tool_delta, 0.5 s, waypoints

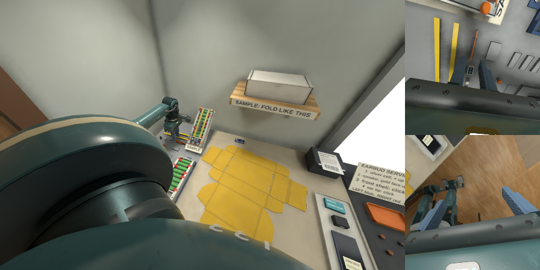R 455 212 -199, 0 100 0, 68 0 -73, 110. L -154 523 582, 0 100 0, -38 0 -93, 26. Base. Head 47 41. Camera 578, 0 66 75, 100 0 0

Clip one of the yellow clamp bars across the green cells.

R500500501 L488458515500500500493 B500500500 E495499
